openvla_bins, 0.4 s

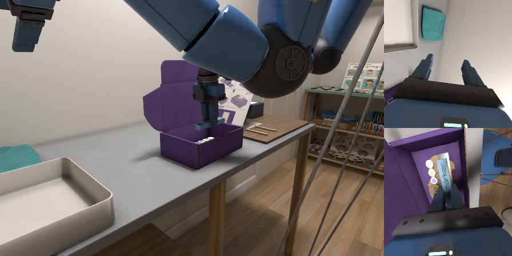R 61 -23 780, 9 92 37, 74 19 -65, 19. L -289 -171 390, -63 36 69, -40 -91 12, 70. Base. Camera 311, 0 -96 -28

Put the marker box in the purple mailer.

127 169 141 128 130 129 1 128 128 128 128 128 128 191 128 128 128
